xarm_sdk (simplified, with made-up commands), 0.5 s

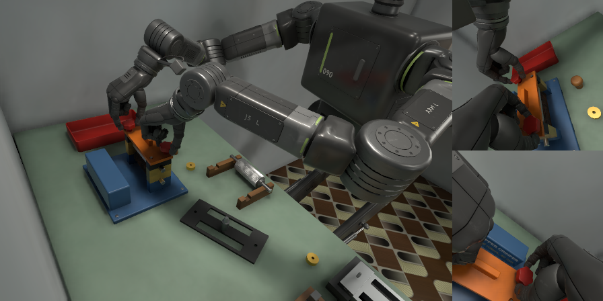R 605 -157 140, 0 0 -100, 99 16 0, 15, tips 16 26 125, 15 68 126, 7 44 74, -10 40 66, -21 39 60. L 547 -42 140, 0 0 -100, -46 89 0, 15, tips 14 -26 125, 15 -68 127, 6 -44 74, -10 -40 66, -22 -39 59. Base. Camera 725 467 544, -45 -66 -60, -87 47 14
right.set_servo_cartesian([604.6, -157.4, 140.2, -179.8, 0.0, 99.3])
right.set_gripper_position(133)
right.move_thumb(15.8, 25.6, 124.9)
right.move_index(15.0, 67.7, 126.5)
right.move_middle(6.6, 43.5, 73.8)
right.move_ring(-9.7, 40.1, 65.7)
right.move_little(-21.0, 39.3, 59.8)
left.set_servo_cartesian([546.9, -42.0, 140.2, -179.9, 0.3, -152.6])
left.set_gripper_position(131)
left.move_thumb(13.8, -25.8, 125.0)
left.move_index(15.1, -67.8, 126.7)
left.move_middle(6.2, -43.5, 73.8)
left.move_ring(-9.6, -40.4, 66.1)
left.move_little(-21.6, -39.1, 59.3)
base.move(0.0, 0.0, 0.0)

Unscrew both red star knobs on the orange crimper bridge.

right.set_servo_cartesian([604.8, -158.7, 140.1, -180.1, -0.2, 152.7])
right.set_gripper_position(0)
right.move_thumb(16.1, 45.4, 118.6)
right.move_index(17.9, 45.7, 118.7)
right.move_middle(6.7, 43.7, 69.8)
right.move_ring(-9.7, 40.1, 61.6)
right.move_little(-21.0, 39.3, 56.4)
left.set_servo_cartesian([546.8, -42.1, 140.4, -179.7, -0.1, -98.8])
left.set_gripper_position(0)
left.move_thumb(17.0, -47.7, 117.2)
left.move_index(18.4, -45.4, 118.0)
left.move_middle(6.3, -43.7, 69.8)
left.move_ring(-9.6, -40.4, 61.5)
left.move_little(-20.0, -39.1, 55.2)
